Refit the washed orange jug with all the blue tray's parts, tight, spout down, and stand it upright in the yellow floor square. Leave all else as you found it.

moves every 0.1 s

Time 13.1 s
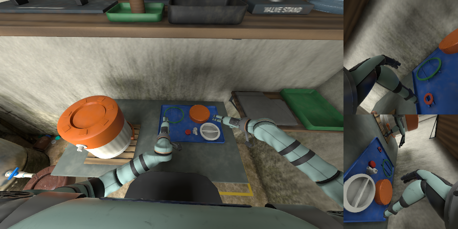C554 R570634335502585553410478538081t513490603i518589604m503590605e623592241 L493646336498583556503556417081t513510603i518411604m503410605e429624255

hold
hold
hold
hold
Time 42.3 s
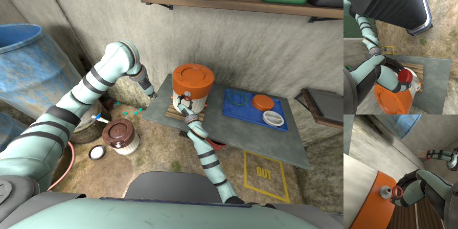C554 R521610357532502595411466531029t513518604i520559605m506560605e554625240 L475589351495570571440441554029t512482604i521439605m505441605e411578303

R500501504
R500504509499501500500
R500506511
R500506510499501500500
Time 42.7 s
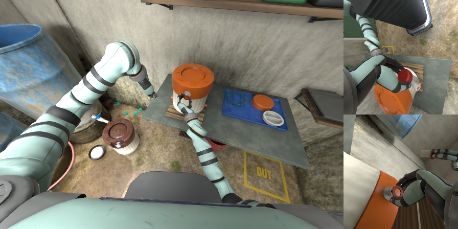C554 R521612360533503594411466532029t513518604i520559605m506560605e552625243 L475589351495570571440441554029t512482604i521439605m505441605e411578303

R500502505
hold
hold
hold
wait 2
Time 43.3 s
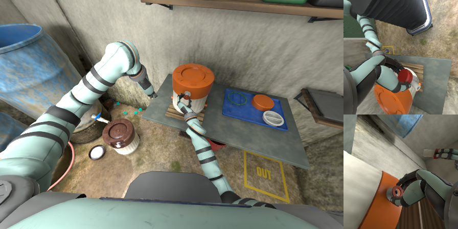C554 R521613362533504594412466532029t513518604i520559605m506560605e551625244 L475589351495570571440441554029t512482604i521439605m505441605e411578303

hold
R500499499
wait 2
R501499500
R502500501
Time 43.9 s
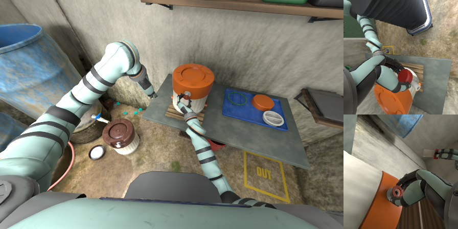C554 R521613362533504594412466532029t513518604i520559605m506560605e550625244 L475589351495570571440441554029t512482604i521439605m505441605e411578303

R502500501
R501498501
R501497501
R501498501
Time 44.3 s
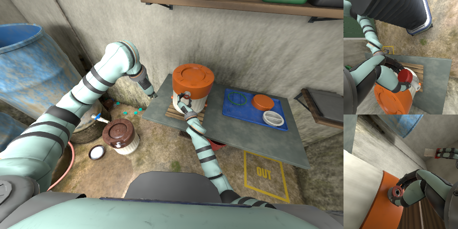C554 R521613363533504594412466532029t513518604i520559605m506560605e551624245 L475589351495570571440441554029t512482604i521439605m505441605e411578303

R501498501
R500497501
R501498501
R502499502
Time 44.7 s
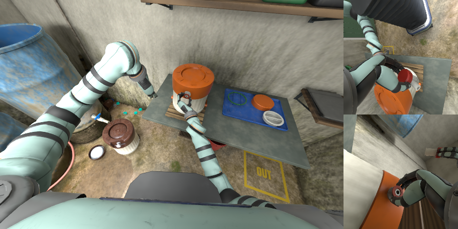C554 R521613364533504594412466532029t513518604i520559605m506560605e551624246 L475589351495570571440441554029t512482604i521439605m505441605e411578303

R502499502
R502499502
R502499503e505499506
R502498503e505499506
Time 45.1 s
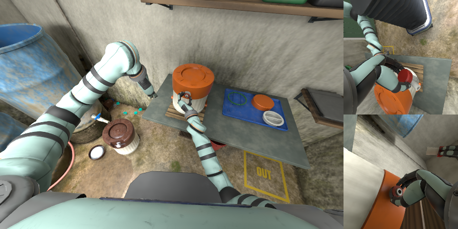C554 R522614366533504594412466532029t513518604i520559605m506560605e552624248 L475589351495570571440441554029t512482604i521439605m505441605e411578303

hold
Rt499501500m500499500
hold
hold
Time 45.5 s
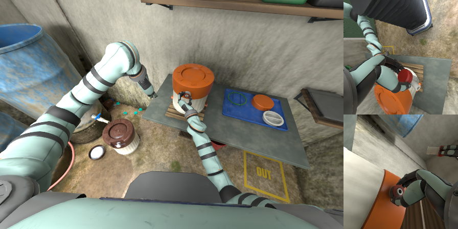C554 R522613366533504594412466532027t513519604i520558605m506559605e552624249 L475589352495570571440441554029t512482604i521439605m505441605e411578303

Rt499500500i500501500m500501500
Rt500496501i500505501m500505501
Rt500492501i500510501m500509501
Rt500491500i500511500m500510500
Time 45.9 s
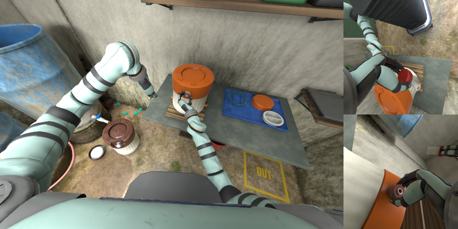C554 R522613366533504594412466532035t513515605i520563606m506562605e552624248 L475589352495570571440441554029t512482604i521439605m505441605e411578303

Ri500507500m500510501
Rm500506500
Rm500502500
Rm500499500
hold
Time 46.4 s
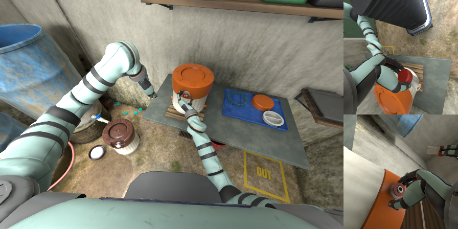C554 R522613366533504594412466532049t513509604i520570606m506571605e552624248 L475589351495570571440441554029t512482604i521439605m505441605e411578303

hold
hold
R496499487
R493497475t500497500i500503500m500503500 L502499498501500501500
R493492474498499500500t500492500i500508500m500508500e524504491 L508504495506504505500
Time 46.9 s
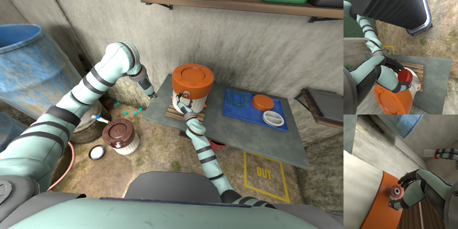C554 R520613361533504594412466533049t513508604i520570606m506570605e552625244 L475589351495570572440440554029t512482604i521439605m505441605e411578303

R496486480495498500500t500487500i500513500m500513500 L516509492510508508500
R502478488491496501500t500485500i500514500m500515500 L520512491511510510500
R505473494486494500500 L520513492512510511500
R505471497484493499500i500505499 L520513493512510510500
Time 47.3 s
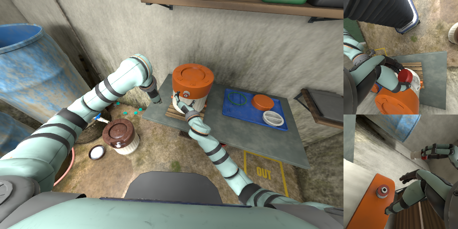C554 R519605355528517594410470532081t513493604i520586605m506586606e574622253 L482594349496556583457424550029t512482604i521439605m505441605e416582304

R504470498484493499500 L519513492512510510500
R504471500484493499500 L517512490512510510500t503472490i498515496
R504474504484493498500 L516512490512509510500e515515496
R506477511484493499500 L517512491512509510500t503473491i498514496
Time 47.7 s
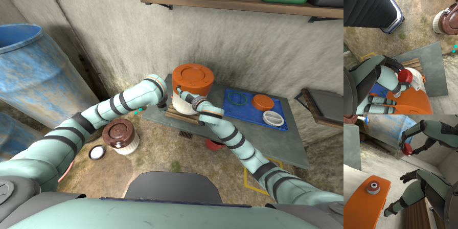C554 R521596355520536591407479529081t513491604i520587605m506588605e586612270 L490599346501542591475412541029t512482604i521439605m505441605e422588302

R508481520483493500500 L518513492511510510500
R509488531483493499500 L518513492511510510500t503470489i497516496m500514494
R510494539484494499500 L517513492512510510500t504466486i497517495m499516493
R511497543484494500500e503461533 L517513492512510510500t504463484i497519494m499517492
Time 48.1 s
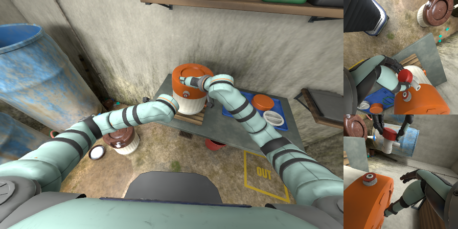C554 R525590369512560579403489523081t513491604i520588605m506588605e592595286 L499606343511524596497403524029t512482604i520439605m505441604e427592301

R511498544484493500500e495462531 L517512493511510510500
R511499545484493500500e487462531 L519511495511510509500m500517493
R511499545484494499500e477461531 L522510498511509509500t504465485
R510501542485494499500 L525510503510509509500t504466486i499518495m500516494
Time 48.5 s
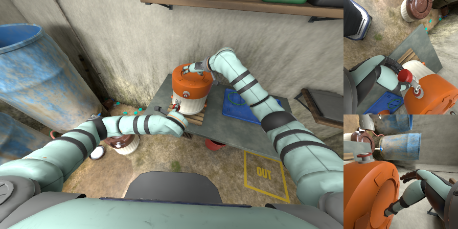C554 R530591388506578563401494516081t513491604i520588605m506588605e587578300 L508611342523509597514401506029t513481604i519439605m504441604e433592302

R508504537487495500500 L525508505509508508500t503468487i499517495m500515494
R504510522492497500500 L515504503506505505500t503469488
R500514507 L504500500t503470489i498516496m501514495
R499510500 Lt502473491i498514496m501512495
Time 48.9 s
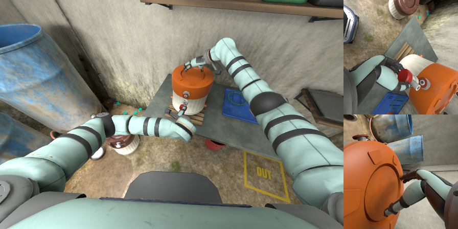C554 R532595399502585552401496510081t513491604i520588605m506588605e575569307 L516614343530503595522403496029t512481604i520439605m504441604e439590303

Lt501480495i499510498m501509497
hold
hold
Lt502479494
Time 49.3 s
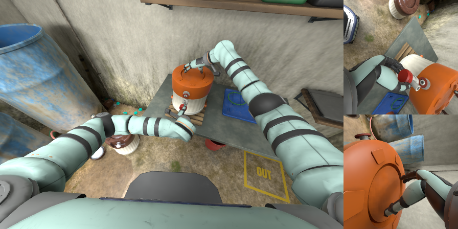C554 R532597399502585553401496511081t513491604i520588605m506588605e575569307 L516614343530503595522403496030t512482605i521439605m506440604e439590304

Lt503475492i498512497m499511496
Lt503473492i498513497m499512496
Lt503473491
hold
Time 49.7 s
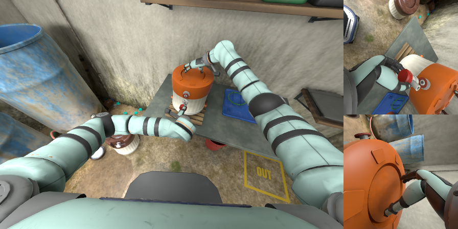C554 R532597399503585553401496511081t513491604i520588605m506588605e575569307 L515614343530503595522403496029t512481604i520439605m505440605e439590304

Lm500513495
R499498498
R498498497 L499499499
hold
hold
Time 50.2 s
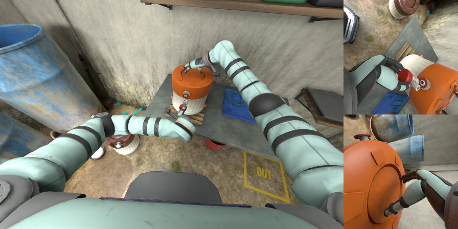C554 R532597399503585553401496511081t513491604i520588605m506588605e575570307 L515614343530503595522403496029t512481604i520439605m505440605e439590304

hold
L498496510500499502500
L497494520500499504500
L499494518500499504500
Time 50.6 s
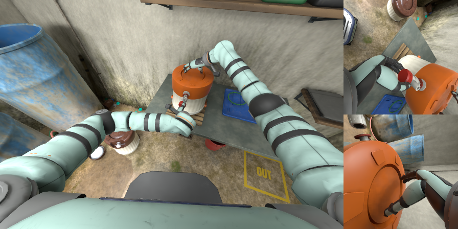C554 R532597399503585553401496511081t513491604i520588605m506588605e575570307 L515613349529504596526404496029t512481604i520439605m505440605e439588305

L501497511t503472490i498515496
L502498505t503474491i498514496
L500498500
hold
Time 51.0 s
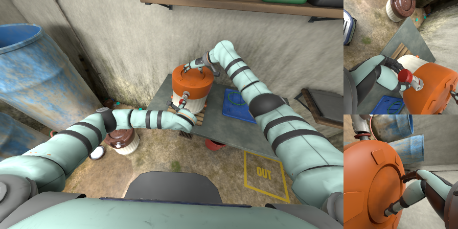C554 R532597399503585553401496511081t513491604i520588605m506588605e575570307 L515613351528504596527404497029t512482604i520439605m505440604e440586306

hold
hold
hold
R499501499
R499504499
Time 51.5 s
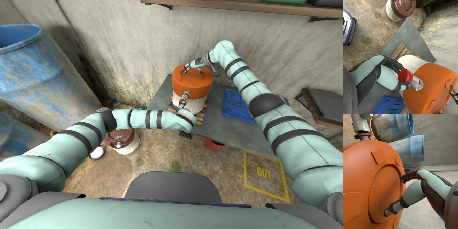C554 R532597399503585553401496511081t513491604i520588605m506588605e575570307 L515613351528504596527404497029t512482604i520439605m505440604e440586306

R500505498
R500507498
R500508499
R500509500t503500501i503499501
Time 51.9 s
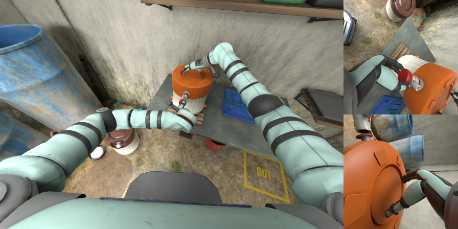C553 R532598399502585553401496511081t509491603i517588604m506588605e575571308 L515613352528504596527404496029t512482604i520439605m505440604e440586307

Rt505500501i503498501
hold
Rt507500501
Rt508501501i504498501
Rt509501501 L500499501
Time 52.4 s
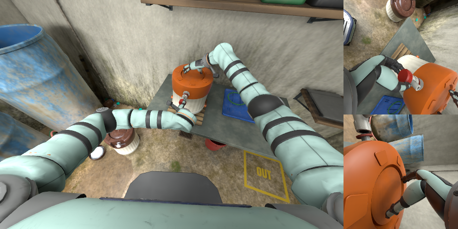C553 R532598400502585553401495511081t509491603i517588605m506588605e575571308 L515613352528504596527404496029t512482604i520439605m505440604e441586307

R500510500t505505502i504496501m500497500 L500499502
R500512500t504512503i503493502m500494500 L500499503
Rt504514503m500493500 L501499504
Rt505511503i503494502m500497500 L501500505
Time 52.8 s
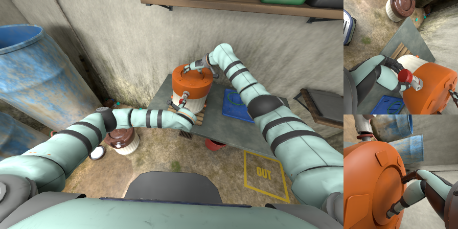C553 R532598400502584554401495511081t507492603i516589604m506583605e575571308 L516613353528504596527404496029t512482604i520439605m505440604e441586308

Rt506507502i504495502m500501500 L501500506
Rt506504502i504496502m500503500 L501499506
R500512502t506503501 L501499506
Rt506502501i504497501m500502500 L501500506
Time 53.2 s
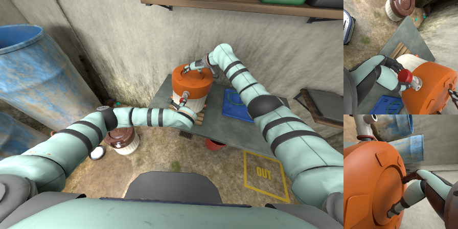C553 R532598400502584554401495511081t506492603i515588604m505584605e575571308 L516613355528504596527404496029t512482604i520439605m505440604e442585309

R500512502m500502500
Rt507502502i505498501
Rt507502502i505499501m500502500
hold
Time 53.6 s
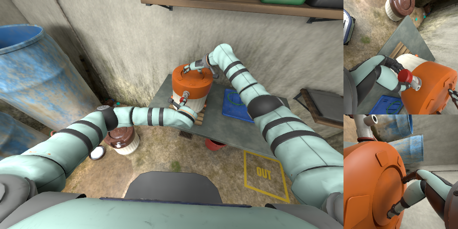C553 R532599400502584554401495511081t506492603i515588605m505586606e575571308 L516613356528504596527404496029t512482604i520439605m505440604e442585309

Rt507501501
hold
L500500503
L500500504
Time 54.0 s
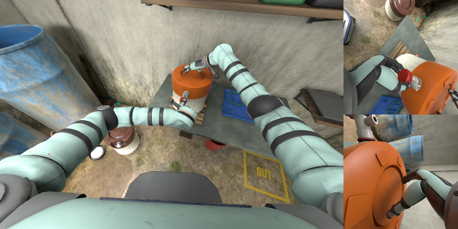C553 R532599400502584554401495511081t506492603i515588604m505586606e575571308 L517613356528504596527404496029t512481604i520439605m505440605e442585309

L499500504
Rt507501501 Lt504473490i498516496m499515494
Ri505498501 Lt505469488i498517495m499516493
L499499503500500500500t505466486i497519495m500518493
R500513502 Lt505465485i497520494m500519492
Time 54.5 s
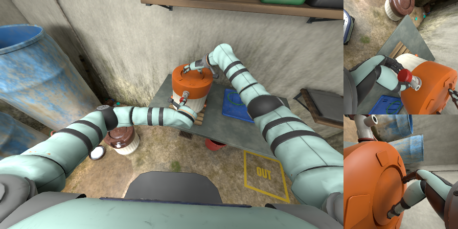C553 R532599400502584554401495511081t506492603i515588604m505586606e575571308 L516613356528504596527404496029t512480604i520438605m505440605e442584309

L500500503
L500500504
hold
hold
L500500504504501517500t505467487m500518493
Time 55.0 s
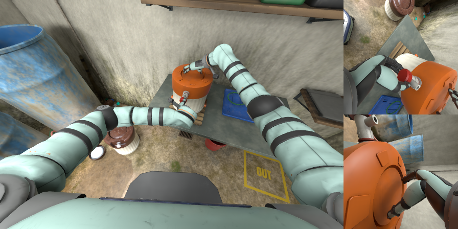C553 R532599400502584554401495511081t505491603i515588604m505586606e575571308 L517613357528504596527404496029t512480604i519438605m504440605e442584309

L500500504510501534500
L501500503512501540500t503468487i499519495m501517493
L501500503511501541500
L501499503511501541500t502469488i499518495m501516494
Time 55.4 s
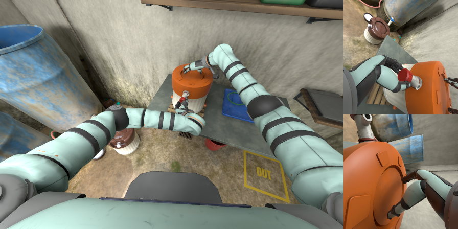C553 R532599400502584554401495511081t505491603i514589604m505586606e575571308 L516613357529504596573435481029t513481604i520438605m505440605e453584308

L500499503511501538500
L500499503507501523500t503471489m499516493
L500499503502500508500t503472490i498516496
Lm499515494
